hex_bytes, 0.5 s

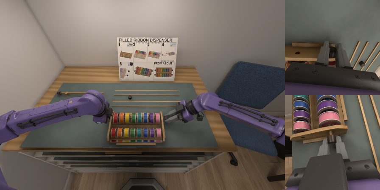R 138 544 315, -71 71 0, 0 0 100, 21. L -184 537 315, 1 97 26, 0 -26 97, 21. Base. Camera 594, 0 75 66, 100 0 0

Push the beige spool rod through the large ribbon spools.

8247FF824800800800FF8800800800800800800FFE800800800
